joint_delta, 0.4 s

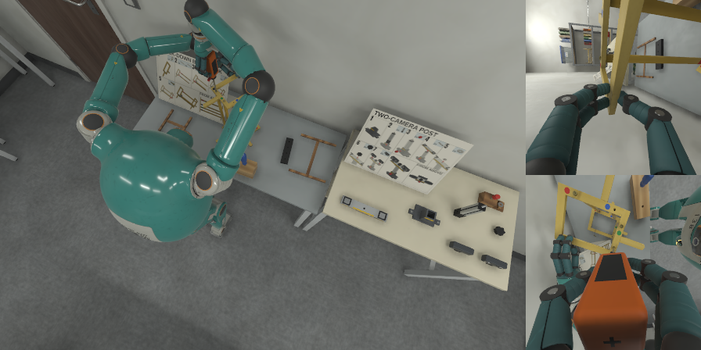R joints 139 46 -89 84 -51 95 74, 425 -30 492, 1 1 -100, -99 14 -1, 35, tips 0 -26 145, 12 25 145, -12 26 146. L joints 98 41 -89 64 2 58 82, 549 -70 342, -18 -95 -24, 5 24 -97, 4, tips 0 10 145, 12 -11 146, -12 -11 147. Torso joints 466. Base. Camera -155 -489 1295, 31 12 -94, 40 -92 1

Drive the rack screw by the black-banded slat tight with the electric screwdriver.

R490498506499496504465485t500533485i500472489m500473490 L502503498502499497502496t500468479i500523489m500527485 B500500500
